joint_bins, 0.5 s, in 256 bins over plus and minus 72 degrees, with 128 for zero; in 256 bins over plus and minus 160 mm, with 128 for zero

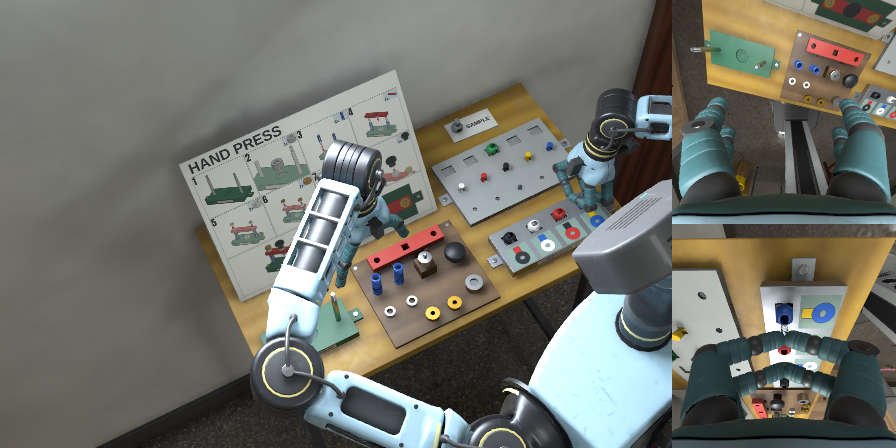R joints 8 80 -21 123 -98 75 49, 378 -305 43, 5 20 -98, -97 24 0, 0, tips 19 -6 110, 19 8 110, -19 6 108, -19 -6 108. L joints 106 36 -90 97 -76 97 -28, 466 120 244, 0 0 -100, 0 -100 0, 112, tips 19 66 131, 19 -66 131, -19 -66 131, -19 66 131. Torso joints 677. Base. Camera -139 514 1458, 47 -27 -84, -64 -77 -11

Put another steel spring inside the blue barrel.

127 125 125 126 124 126 127 0 128 128 128 128 128 128 128 128 128 128 128 128 128 128 128 128 128 128 128 255 128 128 128 128 128 128 128 128 128 128 128 128 128 128 128 128
